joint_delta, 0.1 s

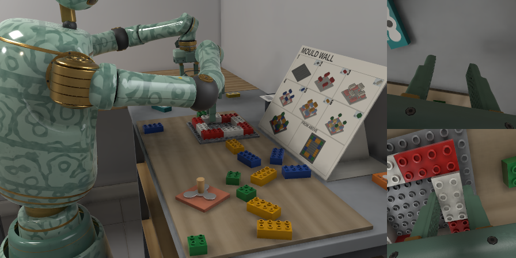R joints 92 2 -72 74 117 -128 -58, 556 26 41, 0 -1 -100, 14 99 -1, 30. L joints 106 48 -80 91 134 -124 -12, 576 284 111, 0 -1 -100, 99 -14 1, 41. Torso joints 187. Base. Camera 63 -1149 459, 32 88 -34, 93 -35 -3

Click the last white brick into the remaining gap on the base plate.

R496499500499494503498471 L500500500499500500499500 B500500500
